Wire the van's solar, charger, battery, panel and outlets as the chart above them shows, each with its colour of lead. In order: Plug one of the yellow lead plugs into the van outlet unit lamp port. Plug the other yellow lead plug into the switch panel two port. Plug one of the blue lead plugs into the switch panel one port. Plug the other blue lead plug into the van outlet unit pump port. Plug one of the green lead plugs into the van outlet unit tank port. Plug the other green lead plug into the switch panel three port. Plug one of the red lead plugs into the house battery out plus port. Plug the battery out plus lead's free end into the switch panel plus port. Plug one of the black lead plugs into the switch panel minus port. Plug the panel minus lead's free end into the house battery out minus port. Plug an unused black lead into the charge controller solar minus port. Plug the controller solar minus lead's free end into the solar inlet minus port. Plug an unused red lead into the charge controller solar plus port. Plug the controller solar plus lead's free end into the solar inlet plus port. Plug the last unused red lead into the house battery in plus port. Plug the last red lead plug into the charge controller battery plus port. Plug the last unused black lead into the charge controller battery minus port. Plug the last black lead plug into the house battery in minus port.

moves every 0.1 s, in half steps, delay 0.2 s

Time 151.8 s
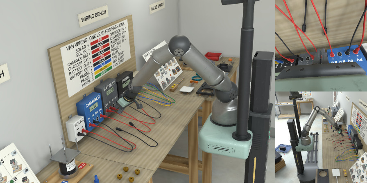C523 R453711672454582535439500420003e536602614

R533492457
R548486441500504500500
R554486435500508500500
R558484426500508500500
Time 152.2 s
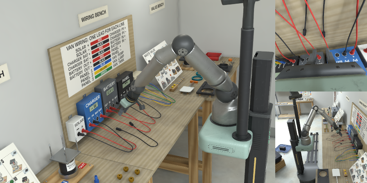C523 R460709664455582535438500422030e542600606

R558484426501506498500
R557484430501506498500
R556486432500506500500
R548488441500506500500e565520426
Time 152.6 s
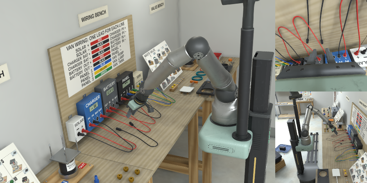C523 R471706650457582537435500424030e552599592

R536490456
R516496475501502498500
R506500494
hold
